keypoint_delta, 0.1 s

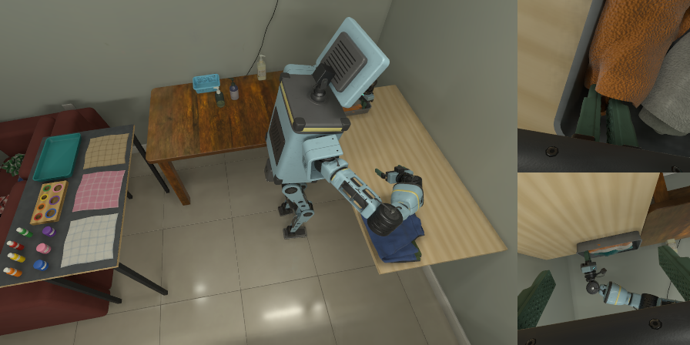R 624 1178 782, -11 57 81, -99 2 -14, 110. L 682 1366 1435, 2 99 -12, -31 12 94, 8. Base. Camera 2207, -3 83 55, 100 4 0

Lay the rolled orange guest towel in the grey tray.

R500500500 L500506498502499502499501510
